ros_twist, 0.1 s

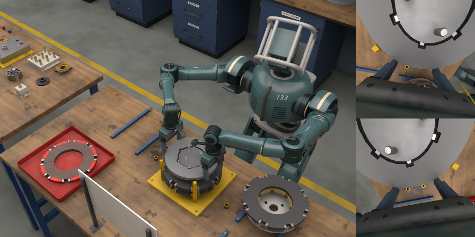R 469 -269 156, 0 -3 -100, 100 -1 0, 90. L 469 -30 154, 0 5 -100, -100 0 0, 90. Base. Camera 1388 624 1490, -54 -50 -68, -66 75 -3

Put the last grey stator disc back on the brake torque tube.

right_twist: {linear: {x: 0.000, y: -0.001, z: -0.103}, angular: {x: 0.00, y: 0.00, z: 0.00}}
right_gripper: {position: 0.089}
left_twist: {linear: {x: 0.001, y: -0.001, z: -0.103}, angular: {x: 0.00, y: 0.00, z: 0.00}}
left_gripper: {position: 0.089}
cmd_vel: {linear: {x: 0.000, y: 0.000}, angular: {z: 0.00}}
